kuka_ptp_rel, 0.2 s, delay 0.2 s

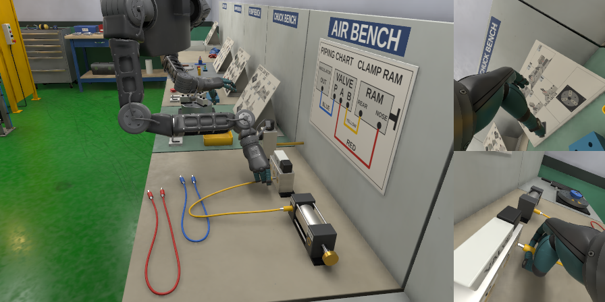R joints 6 17 -32 94 -21 -78 102, 513 -212 884, 24 14 -96, 48 -88 0, 2, tips 19 34 106, 19 56 107, 6 45 63, -10 43 56. L joints -53 24 -41 132 84 92 -102, 170 260 1023, 25 65 -71, -75 -34 -57, 96, tips 15 12 123, 21 -106 124, 4 -106 125, -13 -107 122. Torso joints 536. Base. Camera 710 -1111 1445, -32 84 -44, 93 36 1

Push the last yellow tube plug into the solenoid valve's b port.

R: PTP_REL {A1 0.70, A2 -0.50, A3 -0.06, A4 -0.91, A5 -0.05, A6 0.17, A7 -0.07}
R: GRIP(0.3)
L: PTP_REL {A1 0.08, A2 0.02, A3 0.11, A4 0.06, A5 0.10, A6 -0.07, A7 -0.08}
